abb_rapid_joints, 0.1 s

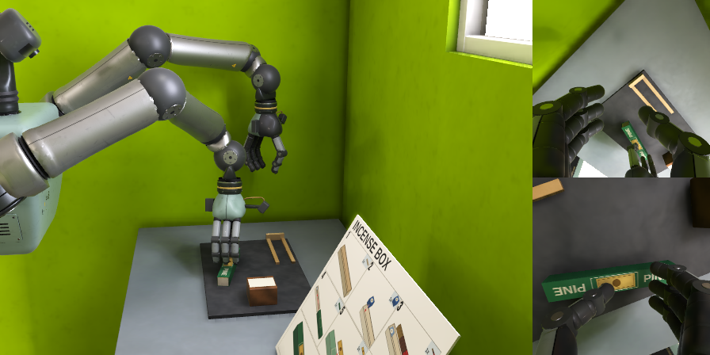R joints 118 -13 -125 78 -65 37 -79, 518 52 56, -4 -16 -99, -24 -96 16, 40, tips 0 -17 143, 23 41 146, 0 40 147, -23 41 147. L joints 131 -13 139 70 69 49 -4, 640 275 209, 0 0 -100, 70 -71 0, 40, tips 0 30 145, 23 -28 146, 0 -28 147, -23 -28 147. Torso joints 593. Base. Camera 414 -1299 637, 14 95 -28, 99 -14 0
T_ROB_R: MoveAbsJ [118.0,-12.8,-124.9,78.1,-65.2,36.9,-79.1], vmax, fine, tool0;
T_ROB_R: g_MoveTo 39.8;
T_ROB_R: Set_thumb [0.0,-17.3,143.4];
T_ROB_R: Set_index [23.0,41.2,146.2];
T_ROB_R: Set_middle [0.0,40.2,146.9];
T_ROB_R: Set_ring [-23.0,40.7,146.8];
T_ROB_L: MoveAbsJ [131.0,-12.9,138.9,70.1,69.1,49.5,-4.3], vmax, fine, tool0;
T_ROB_L: g_MoveTo 40.0;
T_ROB_L: Set_thumb [0.0,29.5,144.8];
T_ROB_L: Set_index [23.0,-27.8,146.5];
T_ROB_L: Set_middle [0.0,-28.1,146.5];
T_ROB_L: Set_ring [-23.0,-28.0,146.5];
Set_torso [593.2];
Set_base [0.0,0.0,0.0];

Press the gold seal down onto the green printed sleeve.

T_ROB_R: MoveAbsJ [118.1,-11.4,-124.7,80.1,-65.1,35.9,-78.7], vmax, fine, tool0;
T_ROB_R: g_MoveTo 39.6;
T_ROB_R: Set_thumb [0.0,-17.1,143.8];
T_ROB_R: Set_index [23.0,41.3,146.1];
T_ROB_R: Set_middle [0.0,40.9,146.7];
T_ROB_R: Set_ring [-23.0,40.6,146.9];
T_ROB_L: Set_thumb [0.0,30.3,144.6];
T_ROB_L: Set_index [23.0,-27.9,146.4];
T_ROB_L: Set_middle [0.0,-28.2,146.5];
T_ROB_L: Set_ring [-23.0,-28.3,146.4];
Set_base [0.0,0.2,0.0];
